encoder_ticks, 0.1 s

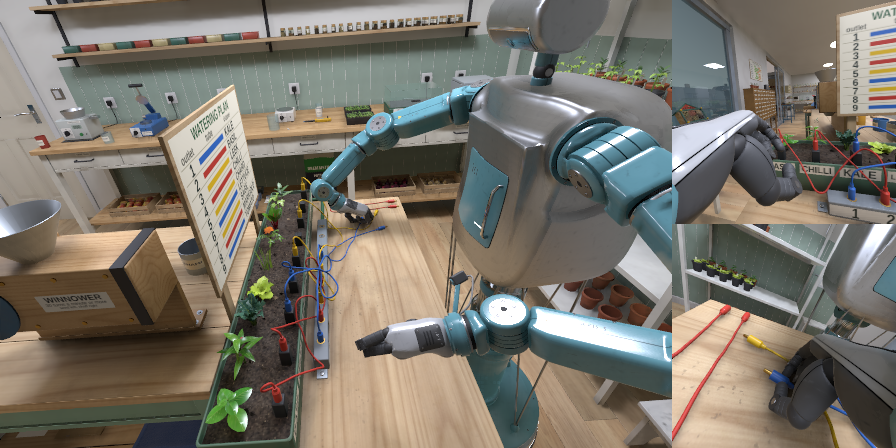R joints 77 25 -119 48 117 -96 -137, 393 -319 -4, -18 -28 -94, -95 31 8, 1, tips 18 35 105, 19 57 107, 7 44 71. L joints -28 70 -1 130 -28 -35 133, 443 334 171, 63 -43 -65, -76 -50 -41, 12, tips 17 -28 106, 17 -66 108, 6 -44 74. Torso joints 381. Base. Camera 481 696 652, 1 -84 -54, -100 3 -7
2920,2334,697,2599,3379,959,489,1,18,35,105,19,57,107,7,44,71,1728,2841,2039,3523,1729,1653,3563,12,17,-28,106,17,-66,108,6,-44,74,381,0,0,2048

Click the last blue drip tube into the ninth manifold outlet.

2954,2376,709,2673,3379,967,531,0,20,55,94,23,38,95,7,44,69,1727,2841,2040,3524,1728,1652,3563,12,17,-27,106,17,-66,108,6,-44,73,381,0,0,2048
